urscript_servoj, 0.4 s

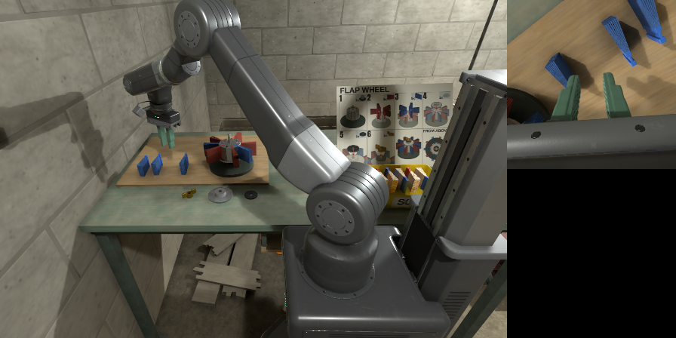R joints 37 57 51 2 70 -100, 559 -452 123, 5 0 -100, 89 -46 5, 25. Torso joints 466. Base. Camera 214 399 558, 4 -84 -54, -100 -3 -3
servoj([0.6492, 0.9862, 0.8903, 0.0354, 1.2202, -1.7530])
rq_move(196)
set_torso([0.466])
set_base([0.000, 0.000, 0.0000])

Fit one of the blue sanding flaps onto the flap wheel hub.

servoj([0.5788, 1.1262, 0.6493, 0.0383, 1.3100, -1.9878])
set_base([0.000, 0.000, -0.0005])
